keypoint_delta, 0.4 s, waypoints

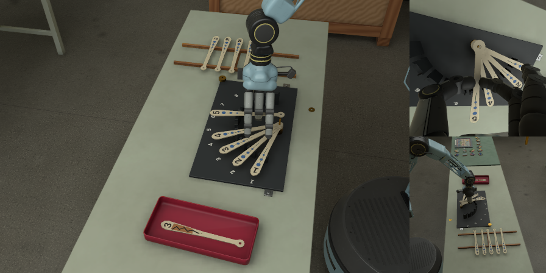R 131 931 1011, 0 99 -17, -9 -17 -98, 5, tips 0 -17 158, 30 101 174, 0 12 161, -30 94 176. Camera 1008, -2 71 70, 100 4 0

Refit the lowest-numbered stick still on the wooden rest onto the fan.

R500506500499499494500501504t500503498i500500500m500492496r500500500
